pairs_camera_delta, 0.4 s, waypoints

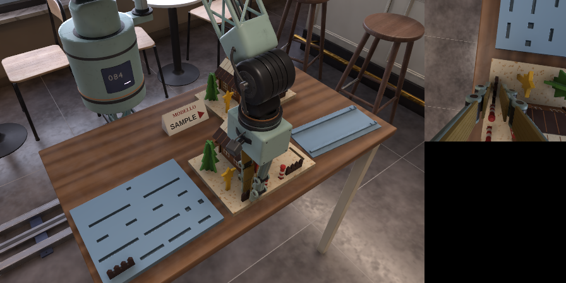R 101 121 839, 2 71 70, -57 -57 59, 22. Base. Camera 723, -1 -71 -70

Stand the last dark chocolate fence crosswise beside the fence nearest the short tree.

position x=-9 y=-52 z=-58 rotation rx=+0.1 ry=+0.0 rz=+0.0 | base forward=+0 left=+0 turn_left=+0.0
